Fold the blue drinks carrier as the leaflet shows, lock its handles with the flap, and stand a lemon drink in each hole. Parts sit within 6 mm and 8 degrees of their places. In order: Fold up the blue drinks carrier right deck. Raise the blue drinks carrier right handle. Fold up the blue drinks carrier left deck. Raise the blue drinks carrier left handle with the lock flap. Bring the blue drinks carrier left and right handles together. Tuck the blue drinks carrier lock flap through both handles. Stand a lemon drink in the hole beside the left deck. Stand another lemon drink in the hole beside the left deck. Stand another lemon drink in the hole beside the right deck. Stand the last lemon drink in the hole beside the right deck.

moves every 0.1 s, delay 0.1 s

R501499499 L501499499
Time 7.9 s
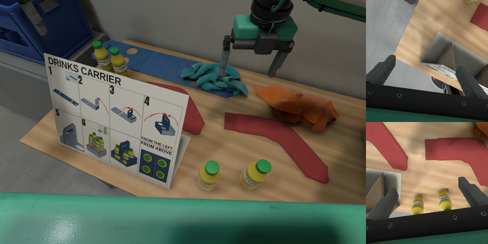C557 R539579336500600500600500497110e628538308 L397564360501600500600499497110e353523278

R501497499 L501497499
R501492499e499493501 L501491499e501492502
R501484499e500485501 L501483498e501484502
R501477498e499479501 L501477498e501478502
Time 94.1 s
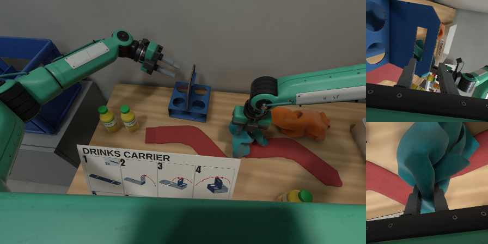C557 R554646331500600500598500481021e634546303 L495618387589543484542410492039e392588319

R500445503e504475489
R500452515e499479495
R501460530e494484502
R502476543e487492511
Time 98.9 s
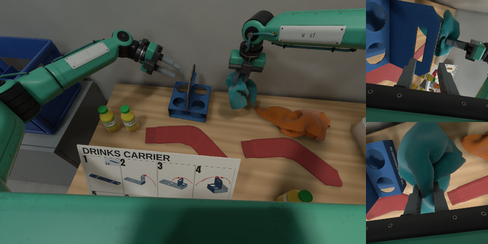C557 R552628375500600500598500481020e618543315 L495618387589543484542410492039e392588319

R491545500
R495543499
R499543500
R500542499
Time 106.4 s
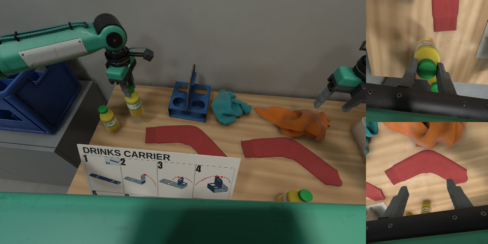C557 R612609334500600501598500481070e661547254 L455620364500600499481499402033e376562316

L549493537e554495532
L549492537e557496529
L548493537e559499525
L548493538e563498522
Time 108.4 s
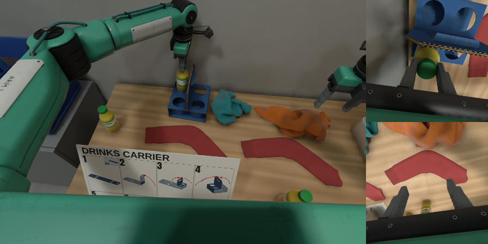C557 R611609333500600501598500481070e660547253 L500626399500600500481500402033e431565336

L499528498e507512499
L499524498
L499515499
R499499498 L499507498
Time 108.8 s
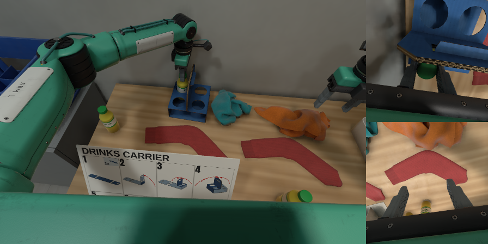C557 R611609333500600501598500481070e660547253 L501637399500600500481500402033e432571336

L499501499
hold
hold
L499501499500500500525
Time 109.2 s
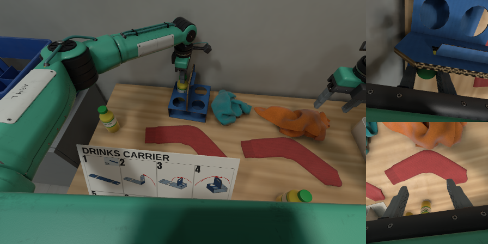C557 R611609333500600501598500481070e660547253 L501640399500600500481500402033e433572336

hold
hold
L499499498
hold
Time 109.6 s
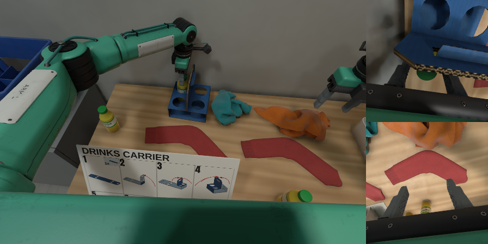C557 R611609333500600500598500481070e660547253 L501640399500600500481500402058e433572336

hold
L499496499
L497481498
L491466494
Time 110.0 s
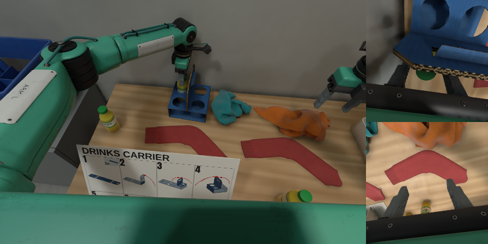C557 R611609333500600501598500481070e660547253 L501640399500600500481500402058e433572336

L472466484
L452476474e443487493
L440488467500500500500
L437495465
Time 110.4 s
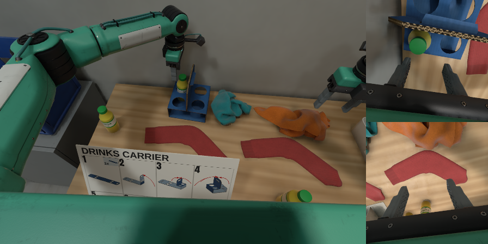C557 R611609333500600501598500481070e660547253 L490628393500600501481501402058e417566334

L438500464
L438500464e441499472
L438500464e442497467
L437500464e443497462
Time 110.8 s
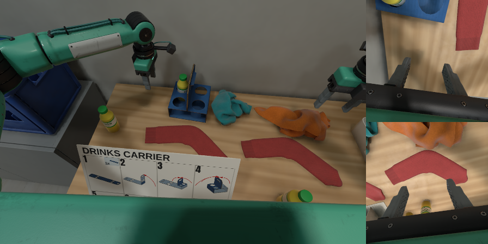C557 R611609333500600501598500481070e661547253 L465627379500600501481501402058e389565324

L437500464e446498458
Re499496503 L437499465e451498455
L437500465e455497452
L441500467e460494452
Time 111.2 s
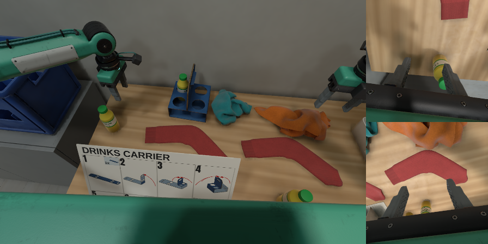C557 R612609334500600501598500481070e661546253 L443627366500600501481501402058e366563306

L463500478e477496470
L487500491e493500490
hold
hold
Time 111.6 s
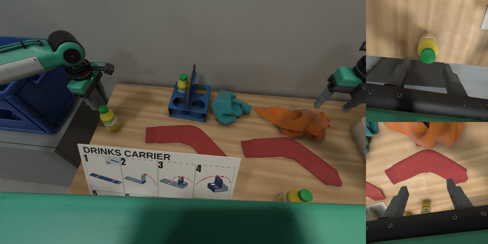C557 R612609334500600501598500481070e661546254 L424627356500600501481501402058e355562293

hold
hold
L499499498
L499499498
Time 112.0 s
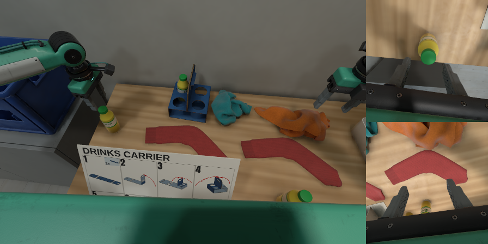C557 R612609334500600500598500481070e661546254 L424628356500600500481500402058e355563293

hold
hold
hold
L500514498
L500528497
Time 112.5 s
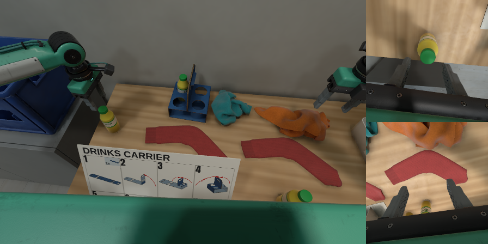C557 R612609334500600501598500481070e661546254 L423628356500600500481500402058e355563292

L500532497
L499526498
L500515498
L500505498
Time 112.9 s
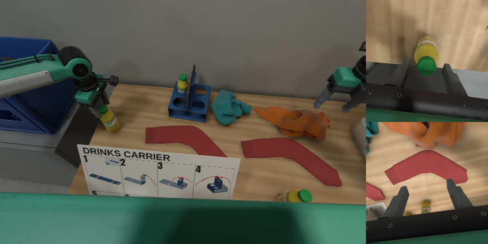C557 R612609334500600501598500481070e661546254 L423638355500600500481500402058e356567293

hold
hold
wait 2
L500499500
hold
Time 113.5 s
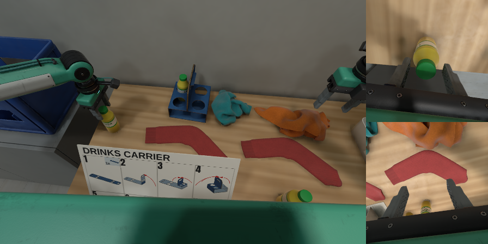C557 R612609334500600501598500481070e661546254 L423641355500600500481500402058e356568293

L500499500
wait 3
L500500499500500500460
L500500499500500500460
L500499499500500500460
hold
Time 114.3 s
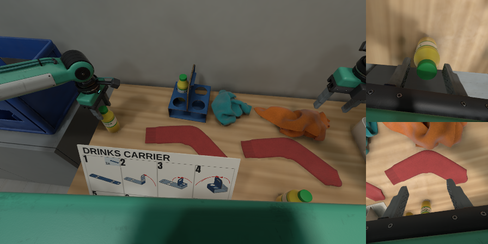C557 R612609334500600501598500481070e661546254 L424641355500600500481500402058e356568293

L500499499500500500460
L499500499500500500466
hold
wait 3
L500490499
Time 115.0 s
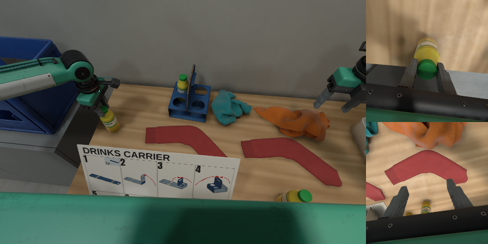C557 R612609334500600501598500481070e661546254 L423641355500600500481500402033e356568293

L500473499
L502458501
L507453502e502484505
L521460506e512487518
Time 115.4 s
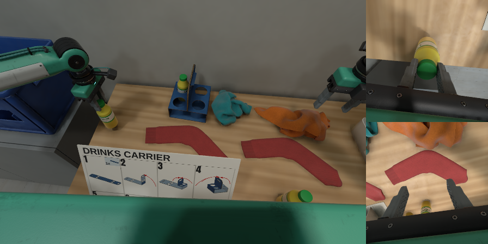C557 R612609334500600501598500481070e661546254 L424629355500600500481500402033e356565293

L541473512e524491533
L555486517e535497543
L561490520e543499546
L562492519e546501543
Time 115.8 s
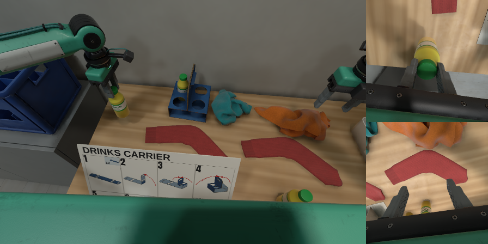C557 R612609334500600501598500481070e661546254 L439619360500600500481500402033e364560305

L562493518e549501540
L561493518e552500537
L561493519e555499534
L562493519e557499530
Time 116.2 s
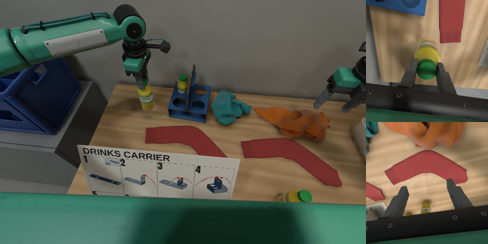C557 R612610333500600501598500481070e661547253 L468617369499600500481499402033e385561321

L562493519e559499526
L554497517e554500520
L540506512e542504513
L523508507e526504507
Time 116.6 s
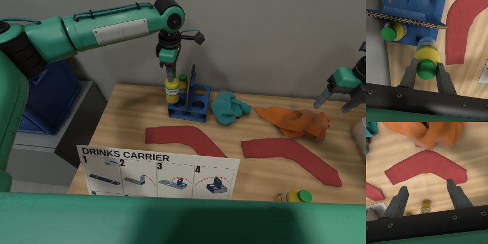C557 R611610333500600500598500481070e660546253 L492616377499600499481499402033e408560332

L508504503
hold
L498498499
hold
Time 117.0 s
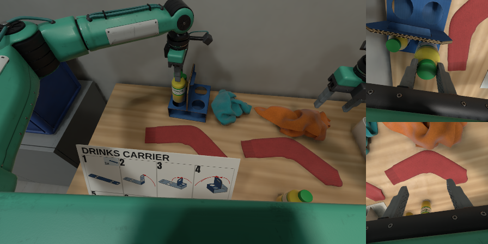C557 R611609333500600501598500481070e660546253 L497618379500600500481500402033e415561334

hold
L499505498
L498511498
L498515498
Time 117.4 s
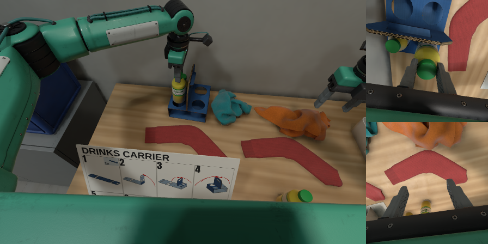C557 R611609333500600501598500481070e660546253 L497619378499600500481500402033e414561334

L499515498
L499518498
L499521499
L500526499
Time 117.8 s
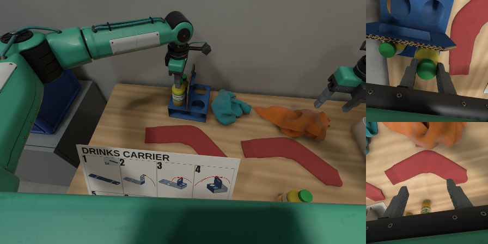C557 R611609333500600501598500481070e660546253 L496627378499600500481500402033e415565334

L500528499
L499525498e504511499
L499517498
hold
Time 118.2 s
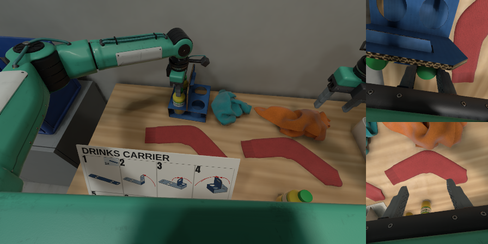C557 R611609333500600501598500481070e660546253 L497639378499600500481500402033e416571333

L499501498
hold
hold
L499501499500500500525
hold
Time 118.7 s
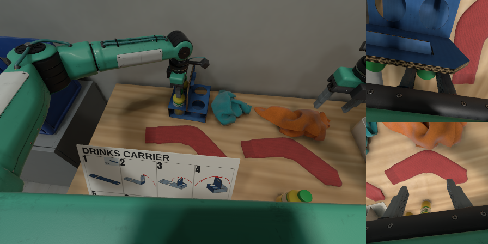C557 R611609333500600501598500481070e660546253 L497640378500600500481500402033e416572333

hold
hold
L499499499
hold
L499484499
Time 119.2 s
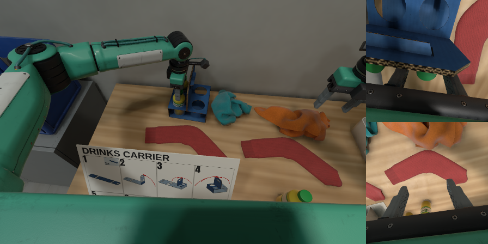C557 R611609333500600501598500481070e660546253 L497640378499600500481500402058e416572333

L499458499
L499437499
L499431499e500466503
L499446499e501470502
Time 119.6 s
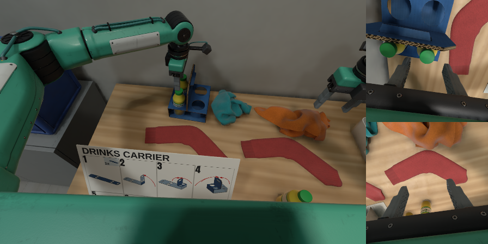C557 R611609333500600501598500481070e660546253 L497622378500600501481501402058e415566334

L499472499e502484501
L499494499e503498501
Re499496503
hold
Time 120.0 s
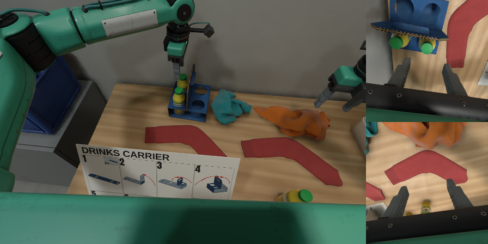C557 R611608334500600501598500481070e660546253 L497611378500600500481500402058e414556334

hold
hold
hold
B500500499
B500500492
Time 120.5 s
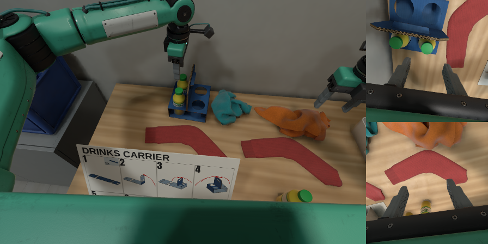C557 R611609333500600501598500481070e660546253 L497612378499600500481500402058e414557334

B500500479
B500500463
B500500450
B500500439
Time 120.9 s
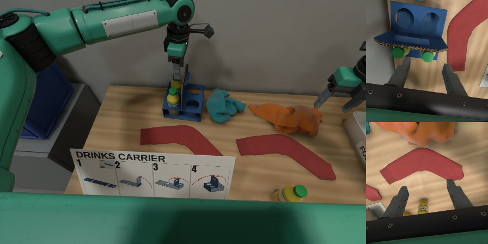C557 R612609333500600500598500481070e661546253 L497612378500600500481500402058e415557334

B500500430
B500500426
B500500426
B500500430
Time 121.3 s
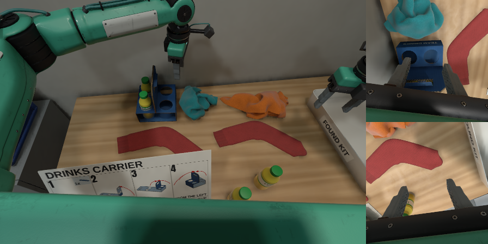C557 R611609333500600500598500481070e661546249 L497612378500600500481500402058e418557336

B500500437
B500500448
B500500461
B500500475
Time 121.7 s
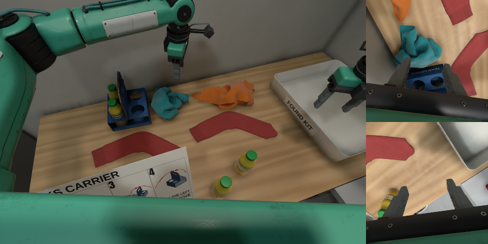C557 R611609333500600501598500481070e660546253 L497612378499600500481500402058e414557334

hold
hold
hold
hold
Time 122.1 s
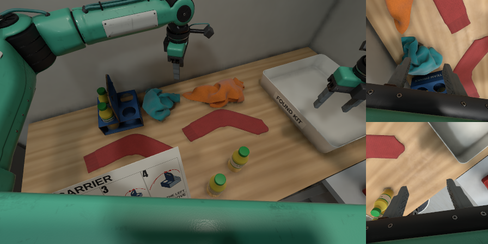C557 R611609334500600501598500481070e660546254 L497612378499600500481500402058e414557334

hold
L517504477500498500500
L534509455500496500500
L543512443500495500500
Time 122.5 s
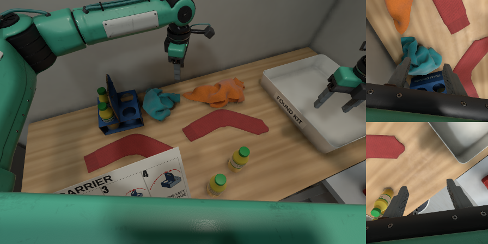C557 R611609333500600501598500481070e660546253 L499612375500600500483500402058e415557334

L543511444500495499500e526508504
Re499499503 L542511445500495499500e531506504
L542511445500495500500e536506504
Re499503503 L541513444499495500500e539510502
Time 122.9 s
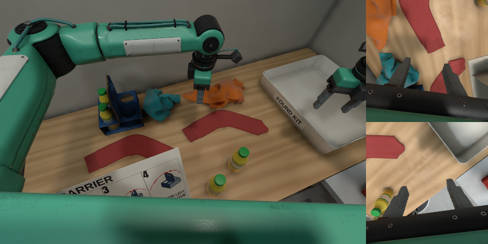C557 R611610334500600501598500481070e660546254 L518618353500600501490501401058e426561336

L543510445500495499500
L542511445500495499500
L542513444500495499500
L542511445500495499500
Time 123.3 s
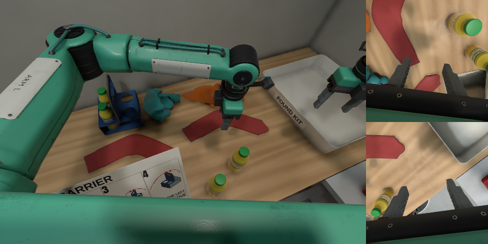C557 R611609334500600500598500481070e660546254 L536623330499600501497501400058e443565337

L539510448499496500500e548508491
L524506467499498500500e532504493
L508501487
L498499499500500499500
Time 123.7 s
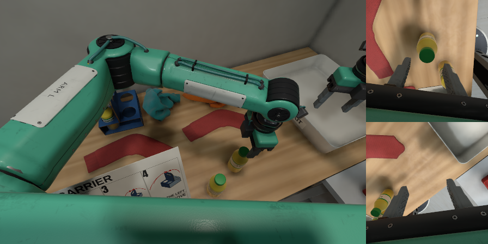C557 R611609334500600501598500481070e659546254 L551628310499600500503500400058e461568334

hold
L499502500
L501513500
L501525501
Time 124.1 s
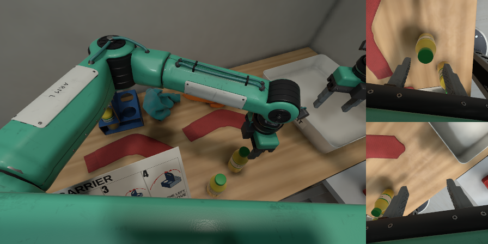C557 R611609334500600500598500481070e660546254 L551627310500600500503500400058e462568334

L500530502
L499527501
L499516500
hold
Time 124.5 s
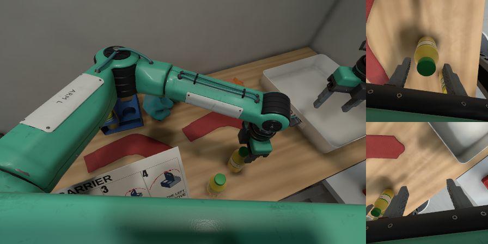C557 R611609334500600501598500481070e660546254 L552639311500600500503500400058e462574333

hold
hold
L499499499500500500460
L499499499500500500460
